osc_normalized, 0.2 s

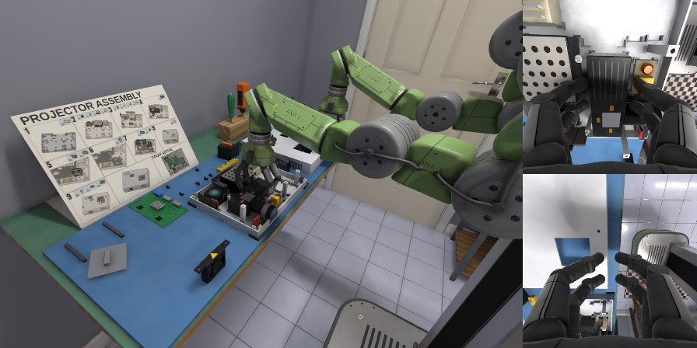R 471 -258 130, 1 0 -100, -100 -4 -1, 14, tips 18 -15 146, 18 15 146, -18 16 146, -18 -15 146. L 548 83 59, -1 1 -100, -100 -1 1, 63, tips 19 41 146, 18 -38 146, -18 -41 146, -18 40 146. Base. Camera 214 622 506, 43 -73 -53, -84 -54 6

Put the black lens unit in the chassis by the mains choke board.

[0.000, 0.000, 0.000, 0.000, 0.000, 0.000, 0.77, 0.000, 0.000, 0.000, 0.000, 0.000, 0.000, 0.000, 0.000, 0.000, 0.000, 0.000, 0.000, 0.005, 0.001, 0.072, 0.000, 0.000, 0.000, -0.20, 0.000, 0.000, 0.000, 0.000, 0.000, 0.000, 0.000, 0.000, 0.000, 0.000, 0.000, 0.000, 0.000, 0.000, 0.000]
